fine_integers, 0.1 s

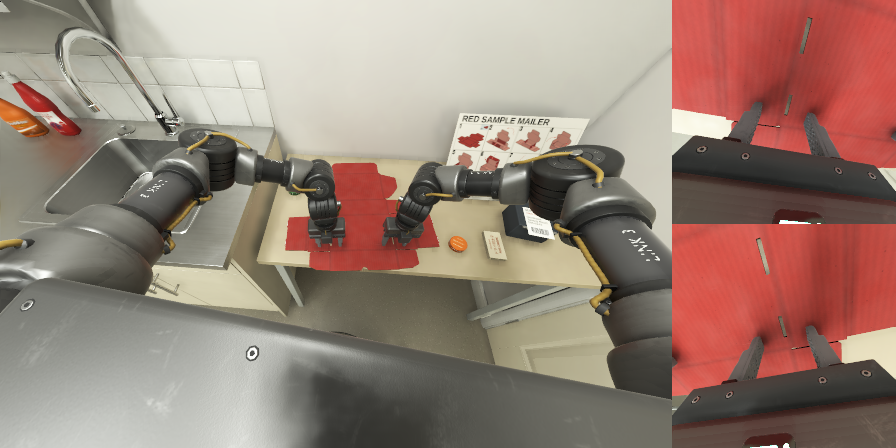R 513 -120 17, 0 6 -100, 18 -98 -6, 60. L 471 97 17, 1 -6 -100, 18 -98 6, 60. Base. Camera 117 12 697, 53 10 -84, 18 -98 0
51272,-12034,1721,-30712,-2856,-103,6017,47094,9722,1711,30662,2766,76,5963,0,0,0

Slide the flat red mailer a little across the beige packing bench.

49431,-11640,1286,-30627,-1987,105,6006,46683,10391,1299,30720,1919,65,6002,-11,0,0
